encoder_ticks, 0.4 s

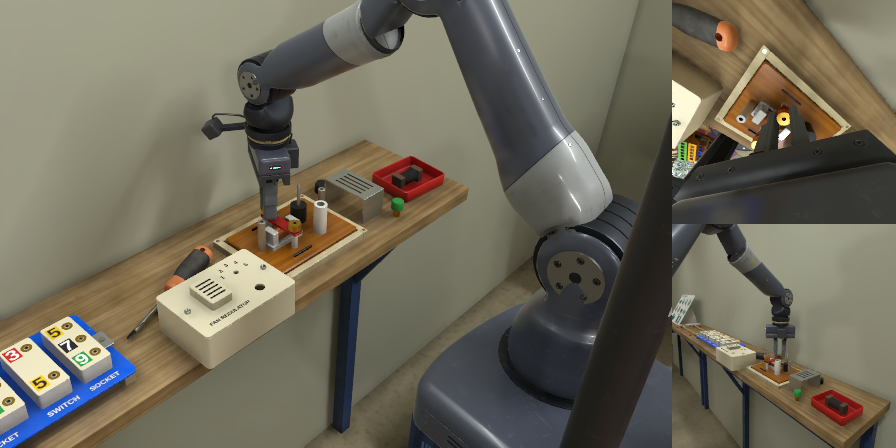R joints -11 47 77 0 56 126, 560 101 65, 1 1 -100, 90 -43 0, 18. Torso joints 524. Base. Camera -242 671 720, 61 -55 -57, -64 -76 4
1920,2580,2924,2052,2682,3485,18,524,0,0,2048

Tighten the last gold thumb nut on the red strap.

1920,2580,2924,2051,2684,3442,0,525,0,0,2048
